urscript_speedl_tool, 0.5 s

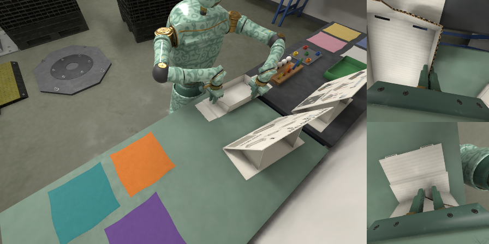R 185 776 697, 2 100 2, -53 0 85, 21. L 445 780 735, -3 100 4, 53 5 -84, 2. Base. Camera 818, 0 82 57, 100 0 0

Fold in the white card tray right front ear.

speedl(in_tool([-0.077, 0.011, -0.009, -0.01, -0.42, 0.00]), a=5) # right
rq_move(255) # right
speedl(in_tool([0.001, 0.001, 0.000, 0.00, 0.00, 0.00]), a=5) # left
rq_move(255) # left
set_base([0.000, 0.000, 0.000])
